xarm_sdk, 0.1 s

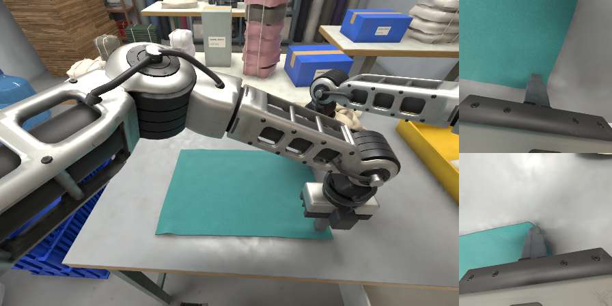R 520 -183 756, 0 2 -100, -1 -100 -2, 0. L 314 -180 756, 0 -2 -100, -1 -100 2, 0. Base. Head 3 46. Camera 120 4 1166, 70 4 -72, 5 -100 0
right.set_servo_cartesian([520.2, -182.6, 755.9, -179.0, -0.2, -0.4])
right.set_gripper_position(0)
left.set_servo_cartesian([314.5, -179.9, 755.8, 178.6, 0.0, -0.4])
left.set_gripper_position(0)
base.move(0.0, 0.0, 0.0)
head.move(2.9, 45.8)

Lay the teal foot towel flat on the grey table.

right.set_servo_cartesian([519.4, -183.6, 758.9, -179.1, 0.3, -0.4])
right.set_gripper_position(294)
left.set_servo_cartesian([315.5, -179.9, 760.8, 179.1, 0.1, 0.1])
left.set_gripper_position(294)
head.move(2.8, 45.8)
